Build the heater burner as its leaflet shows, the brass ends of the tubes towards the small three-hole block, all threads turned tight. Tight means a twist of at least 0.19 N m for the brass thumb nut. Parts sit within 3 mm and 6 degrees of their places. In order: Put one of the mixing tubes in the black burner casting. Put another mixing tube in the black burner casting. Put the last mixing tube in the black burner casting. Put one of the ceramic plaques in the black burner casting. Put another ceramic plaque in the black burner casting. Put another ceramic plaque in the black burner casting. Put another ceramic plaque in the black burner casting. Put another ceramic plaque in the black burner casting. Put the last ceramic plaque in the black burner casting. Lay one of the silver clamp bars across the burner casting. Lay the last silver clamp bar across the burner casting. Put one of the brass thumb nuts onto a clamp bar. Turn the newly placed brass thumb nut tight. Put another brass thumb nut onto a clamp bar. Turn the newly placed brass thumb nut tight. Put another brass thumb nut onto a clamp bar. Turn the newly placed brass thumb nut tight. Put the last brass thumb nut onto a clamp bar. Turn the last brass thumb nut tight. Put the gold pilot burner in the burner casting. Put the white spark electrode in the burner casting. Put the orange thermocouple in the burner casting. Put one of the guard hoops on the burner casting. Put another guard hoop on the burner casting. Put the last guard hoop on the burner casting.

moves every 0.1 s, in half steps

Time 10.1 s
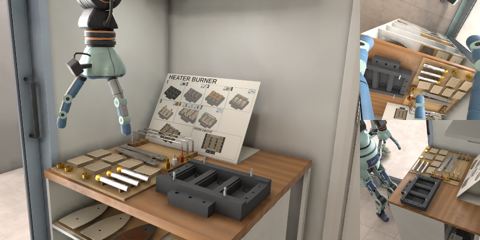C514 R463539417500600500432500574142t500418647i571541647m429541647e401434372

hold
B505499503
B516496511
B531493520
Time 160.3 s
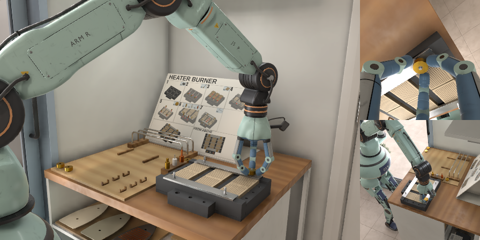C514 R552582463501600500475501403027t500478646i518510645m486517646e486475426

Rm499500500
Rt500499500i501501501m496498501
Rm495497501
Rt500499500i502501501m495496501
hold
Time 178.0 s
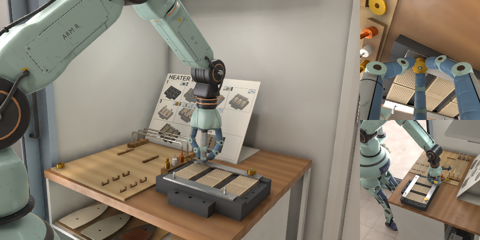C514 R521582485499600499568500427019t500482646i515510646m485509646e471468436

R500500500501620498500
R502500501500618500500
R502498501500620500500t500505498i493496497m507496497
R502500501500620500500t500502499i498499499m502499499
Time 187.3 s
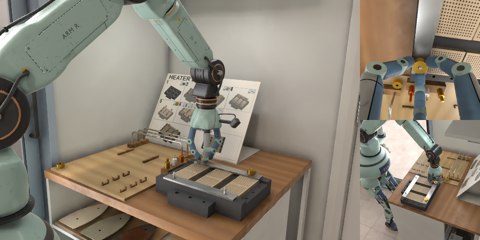C514 R521582485500600500415500448021t500482646i516510647m484509646e471468436

R502498501500508500500t500505498i493495497m507496497
R502498501500550500500t500504498m506497497
R502498501500594500500i493495496m506496497
R500498500500616500500t500505498i491494495m507494496
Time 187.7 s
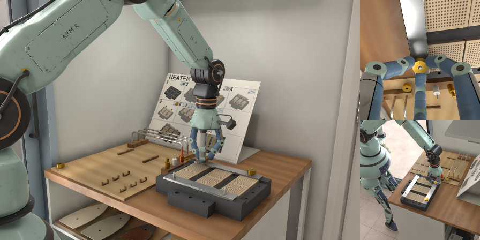C514 R521582485500600500402500482020t500482646i516509647m485510646e471468436

R500498500500618500500t500506497i490494494m508493495
R502498501500622500500
R502498501500620500500
R500498500500620500500
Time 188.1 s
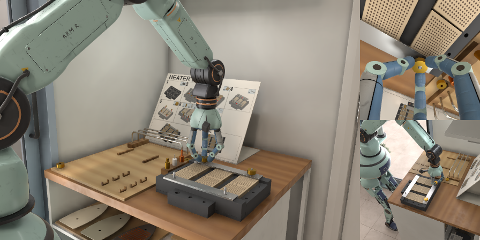C514 R521582485500600500424500565019t500482646i516509646m485509646e471468436

R501498498500620500500i489495495
R501498498500620500500
R500498500500618500500
R500498500499620502500
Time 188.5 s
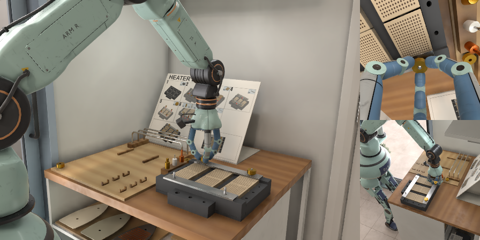C514 R521582485501600500504500600019t500482646i515509646m485509646e471468436

R500498500502618501500
R500498500500618500500
R500498500500620500500
R500498500500618500500
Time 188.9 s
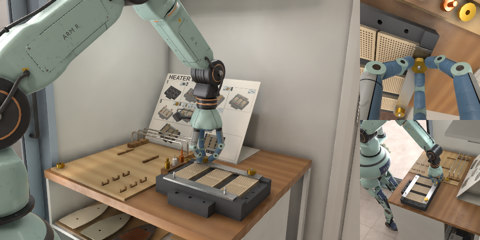C514 R522582485500600500581500559019t500482646i514509646m485508646e471468436

R498498499500618500500t500507497i491495496
R500498500500620500500
R500496500500620500500
R499498502500620500500
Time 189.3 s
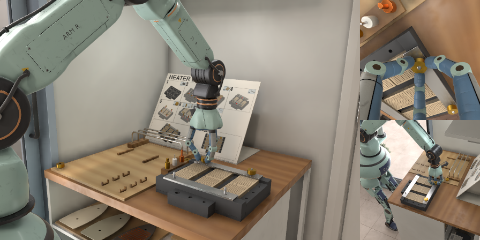C514 R522582485500600500597500475019t500482646i514509646m485508646e471468436

R499498502500620500500
R499498502500620500500
R499498502500618500500
R499496502500622500500
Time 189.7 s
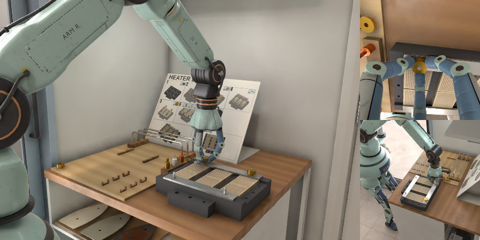C514 R521582485500600500540500409019t500482646i514509646m484509646e471468436

R499496502500620500500t500505498i494495496m507494496
R500498503500618500500t500502499i498498499m502498499
R500498503500604500500t500499500i501501500m499500500
R502498501501518498500t500496500i502502500m497501500
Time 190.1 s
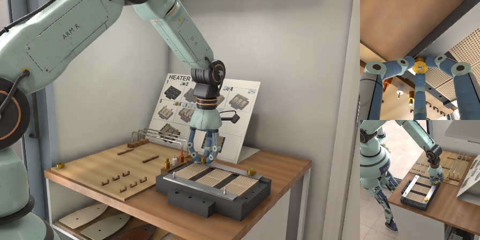C514 R521582485500600500457500410021t500482646i516510647m484510646e471468436

R500498500501430498500
R500498500500390500500t500498500
R500500500498382499500
R500502500500382500500i502501500m499501500
